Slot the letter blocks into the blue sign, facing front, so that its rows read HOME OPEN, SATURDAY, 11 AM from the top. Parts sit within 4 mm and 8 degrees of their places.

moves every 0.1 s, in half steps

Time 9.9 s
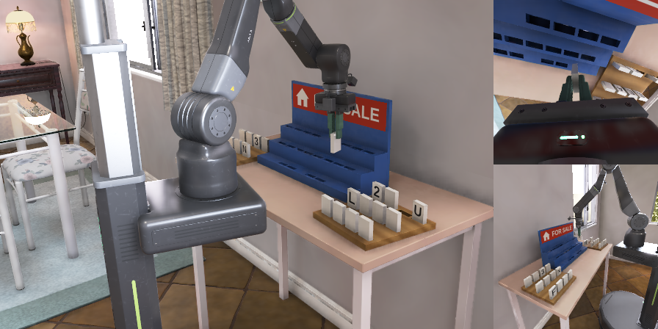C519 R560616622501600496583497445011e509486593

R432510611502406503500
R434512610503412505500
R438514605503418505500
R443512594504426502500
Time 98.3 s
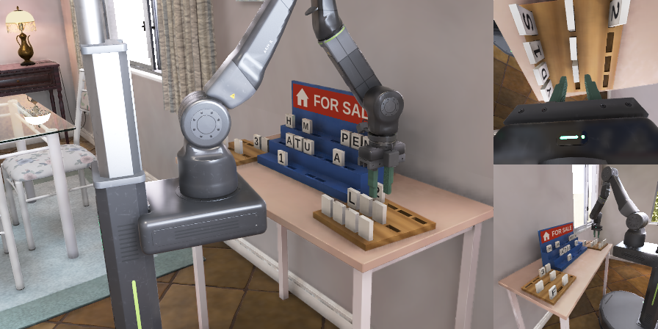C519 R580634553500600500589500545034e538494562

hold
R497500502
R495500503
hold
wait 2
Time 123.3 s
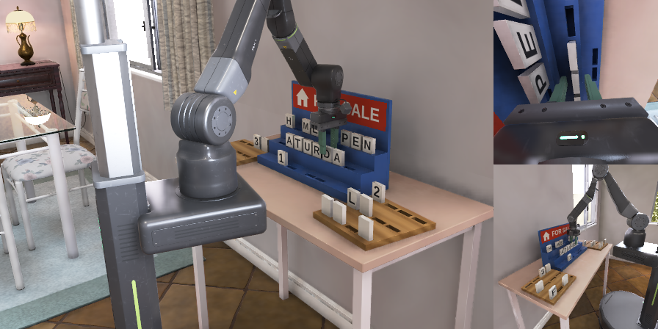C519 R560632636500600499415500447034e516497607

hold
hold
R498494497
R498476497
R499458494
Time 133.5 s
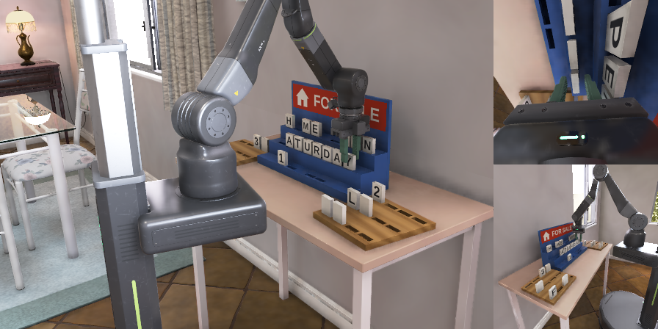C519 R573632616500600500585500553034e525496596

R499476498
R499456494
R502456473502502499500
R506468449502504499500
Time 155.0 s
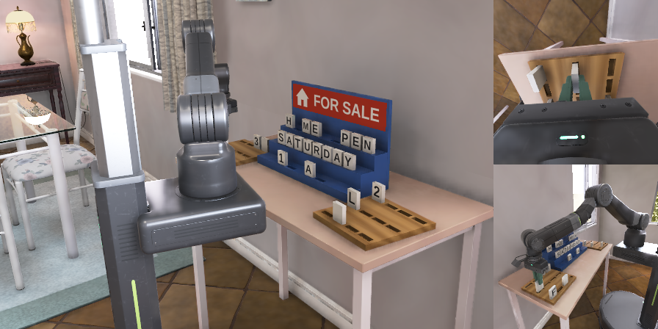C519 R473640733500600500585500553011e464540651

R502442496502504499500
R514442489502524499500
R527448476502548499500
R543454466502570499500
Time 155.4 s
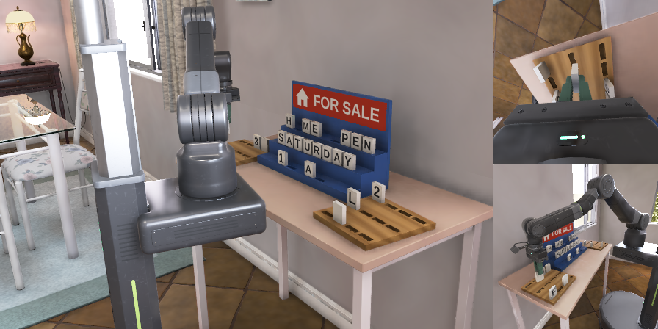C519 R477628730501600501595499530011e465531647

R552456458503586498500
R560462453505594497500
R568464446505598497500
R574468442505600497500
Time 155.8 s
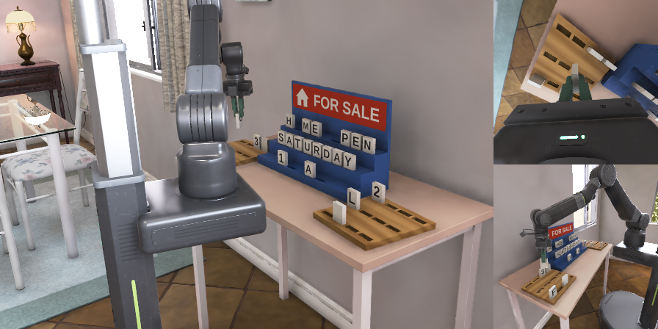C519 R489621721504600503595497468011e471517640

R578470440508600497500
R579474438511600498500
R580476436511600498500
R583480436512600500500
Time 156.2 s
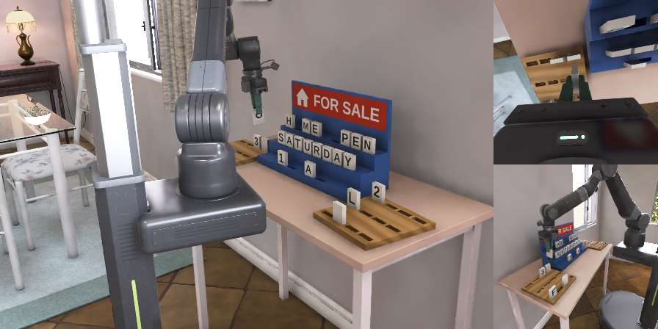C519 R509615706509599505537502407011e479506630

R581482437512600500500
R576484441514600500500
R570484447514598500500
R565486452515596502500
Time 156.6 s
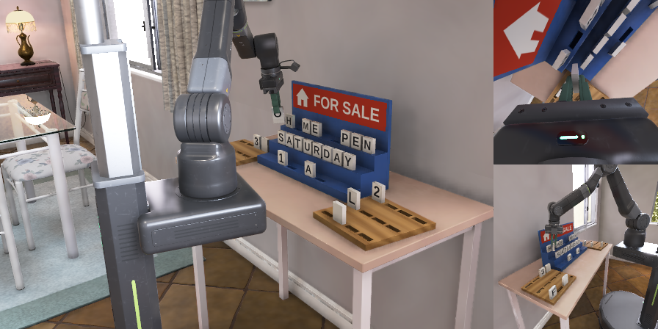C519 R524612695512599508471511405011e486499622

R559490458515592502500
R549492465514580503500
R537494472511564503500
R521494485508540502500
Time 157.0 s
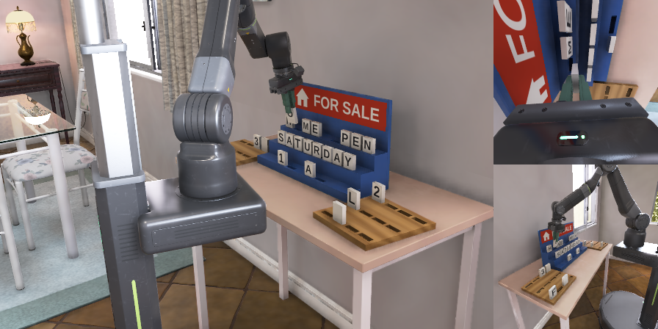C519 R536610687516598510420518443011e491496617

R509496492503518501500
R502498496500506500500
R499500498500502500500
hold
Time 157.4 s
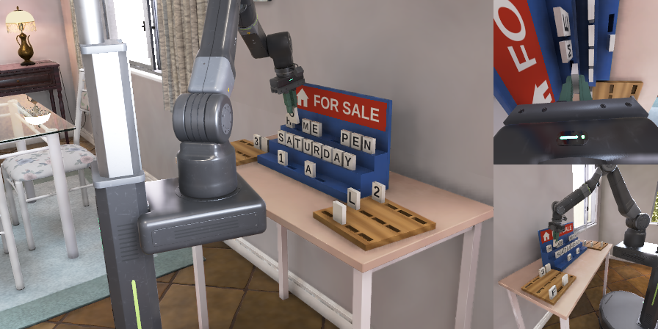C519 R536610686516598509417518448011e492496617

hold
R510508505
R521518511503500501500
R518526510
R509526504
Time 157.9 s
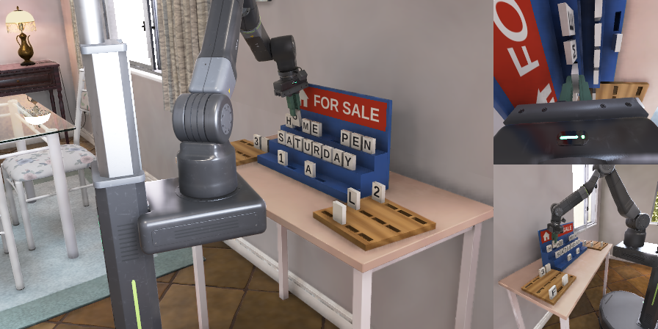C519 R539614688515598510417518448011e494499620

R503524501
R501520497498500501500
R501516497499500503500
R502510499499500503500
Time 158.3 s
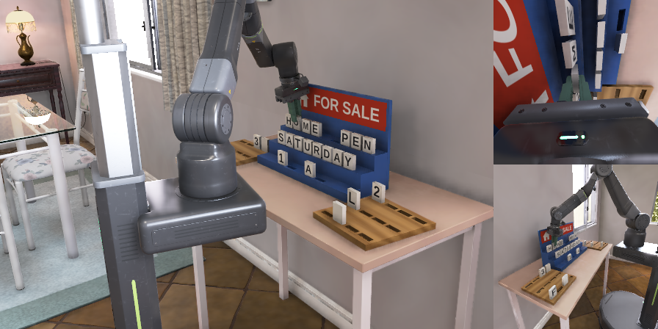C519 R540619689514598510417518448011e495501622

R501504497
hold
hold
R499500498500500500528
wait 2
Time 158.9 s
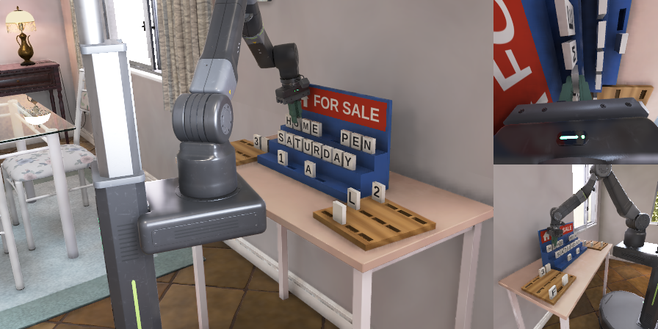C519 R540620689514599510417517448011e496502623

hold
hold
hold
hold
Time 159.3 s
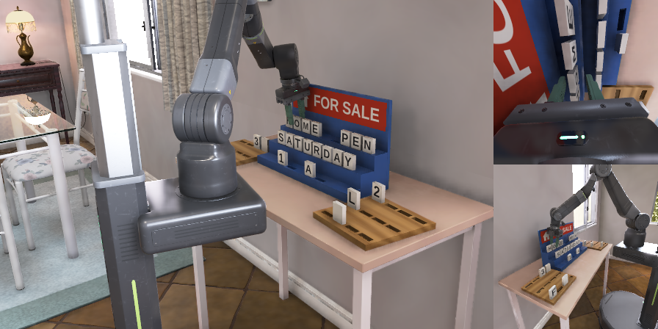C519 R540620689514599510417517448039e496502623

hold
R498494497500500500495
R498476497
R494458499
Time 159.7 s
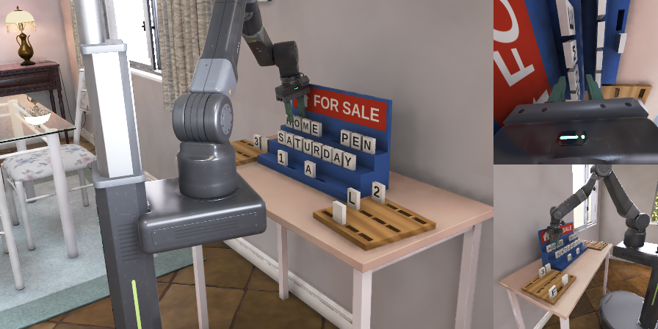C519 R540617689514599509417517447039e495501622

R475462506498500501500
R452476514496500505500
R434496523495500508500
R426510530495500508500
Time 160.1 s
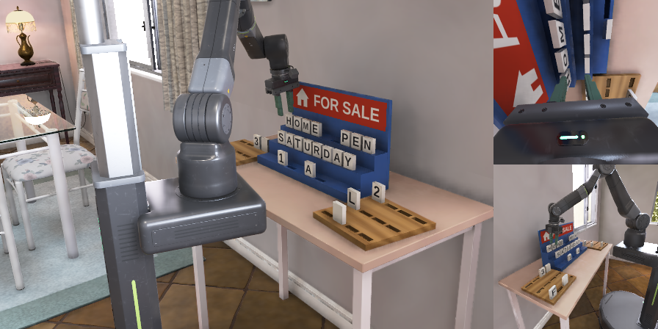C519 R529613693510599507416512447034e491500622

R427528538495500508500
R434544546494500509500
R446556550494500509500
R458562550495500508500
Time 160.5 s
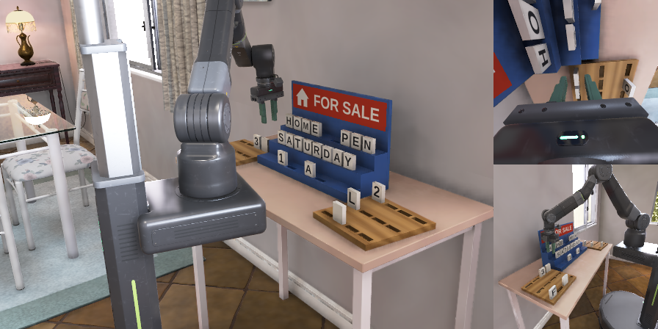C519 R516624704504600502415504447034e486509632

R472562546495500508500
R481554538497500507500
R493536523
R498516508501500502500
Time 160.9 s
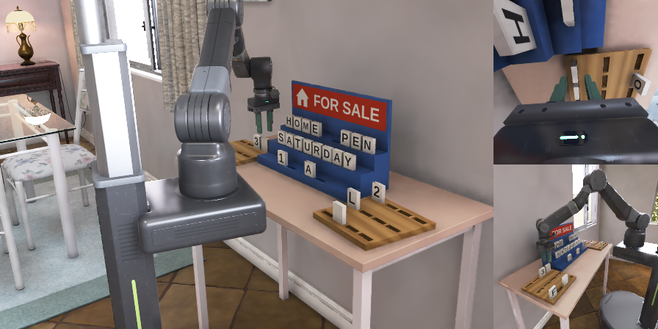C519 R512634711500600500415500447034e485521641

hold
hold
hold
R502516499
R502534499
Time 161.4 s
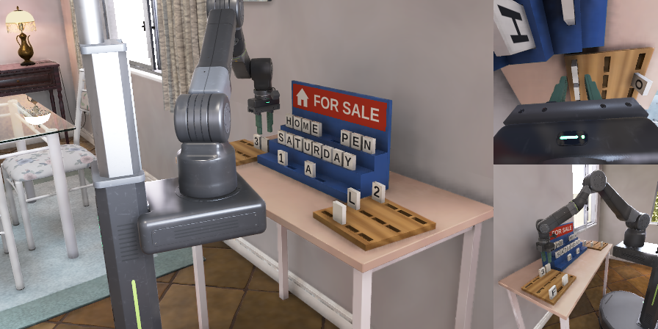C519 R513636712500600500415500447034e486522642

R502542499
R501538497500500500466
R501526497
R499512498
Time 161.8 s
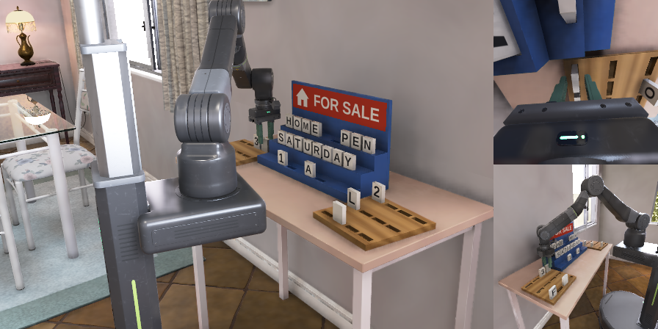C519 R513644712500600499415500447034e486527645

R499502498
hold
hold
hold
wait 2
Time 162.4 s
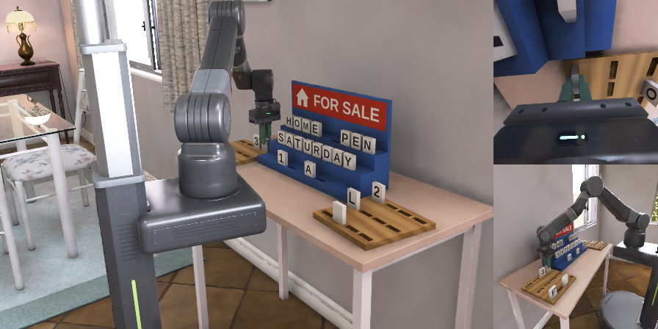C519 R513645712500600500415500447011e486528645

R499480498
R499462498
R499448498
R499444494500496500500
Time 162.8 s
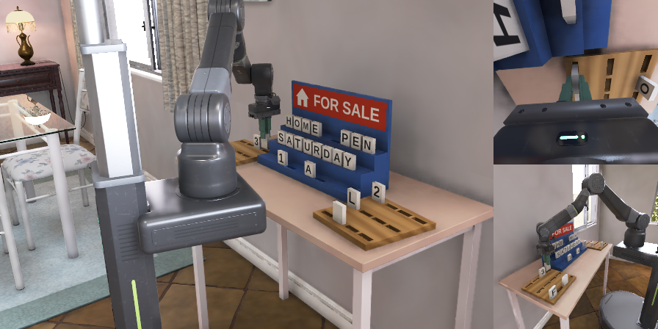C519 R513638712500600500415500447011e486523643

R495438484501476502500
R489436471502450503500
R490440454503430505500
R495448435503416505500
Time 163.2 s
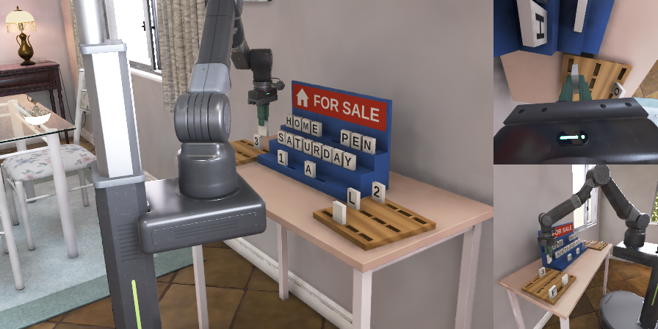C519 R511625706498600501438500421011e485512635

R506460419502406503500
R514470406504400502500
R527480396506400501500
R540488387504400500500
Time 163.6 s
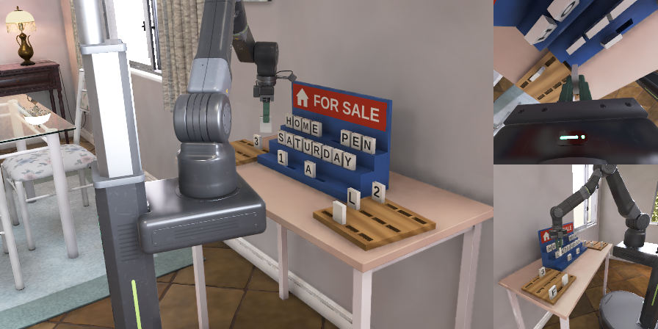C519 R514618686495600502508503400011e487498621

R550496384503400498500
R556502382503398498500
R563508383502398496500
R568512387504400495500
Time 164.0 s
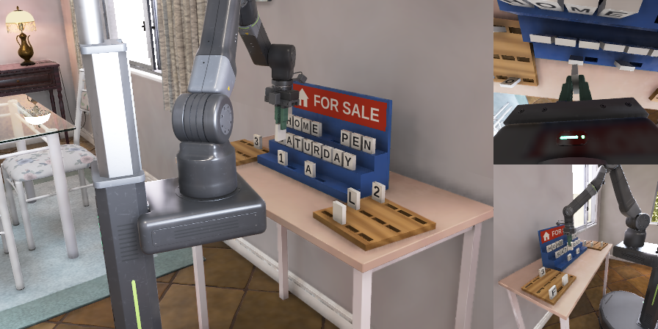C519 R526619660495600501575505434011e494491609

R570514390503400493500
R570516393501400494500
R566520402500402496500
R562522411501406494500
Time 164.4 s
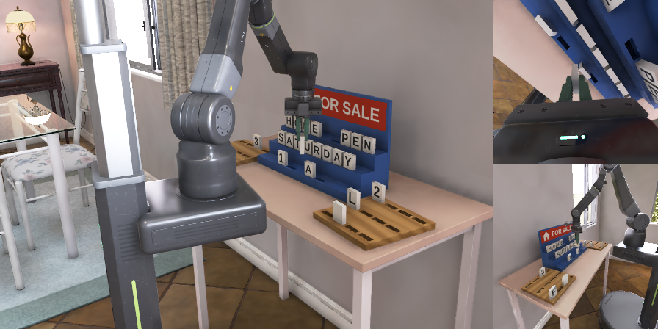C519 R541623637497600501600503504011e503488601

R552522425500418496500
R541520441500434496500
R526514467500458496500
R512508485499480498500
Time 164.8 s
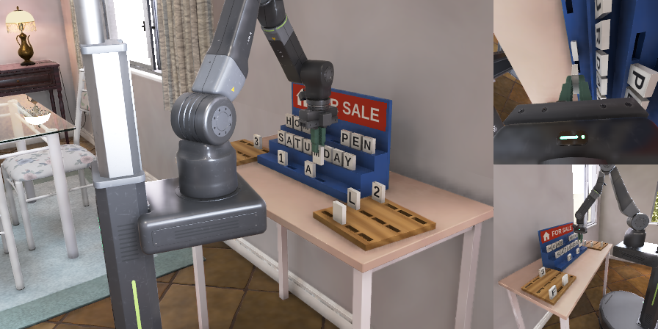C519 R551627624500600500586500551011e509489598

hold
R499500498
hold
hold
R500514500
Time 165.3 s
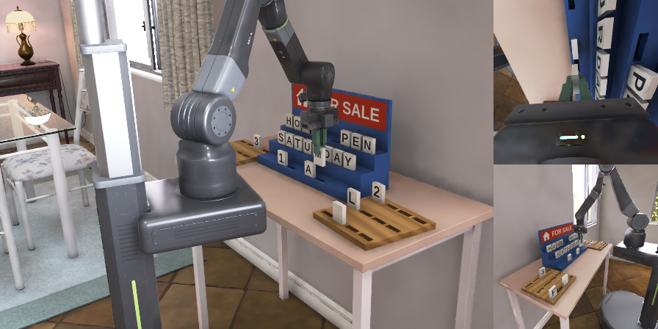C519 R551628624500600500585500553011e510490599

R501530502
R503538501
R502540499
R499536498
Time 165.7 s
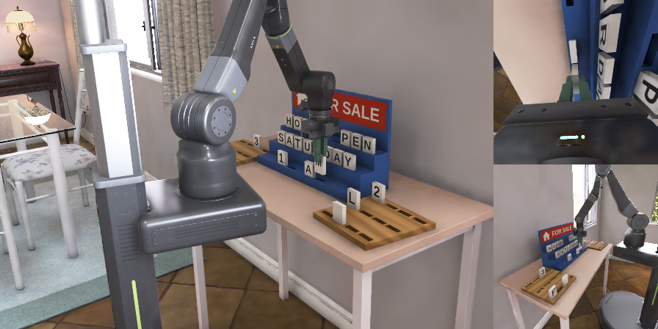C519 R551634624500600500585500553011e514495604

R499530498
R499526498
R499520498
R499516498
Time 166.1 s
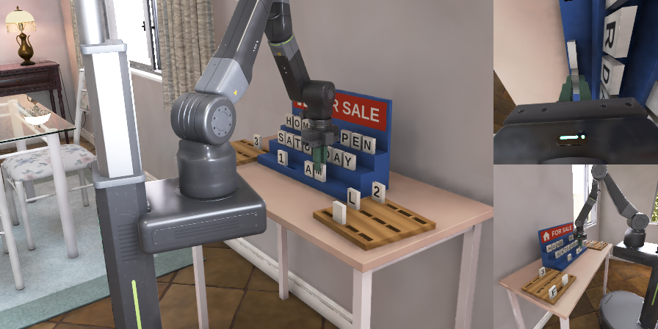C519 R552641624500600500585500553011e517499608

R499510498
R499506498
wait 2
R499500498500500500523
hold
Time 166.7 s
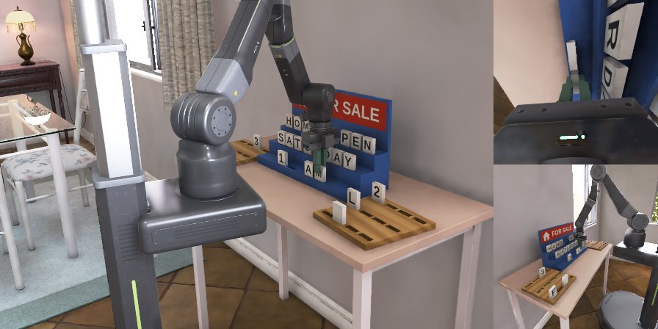C519 R552643624500600500585500553011e518500608

hold
hold
hold
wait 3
R498496497
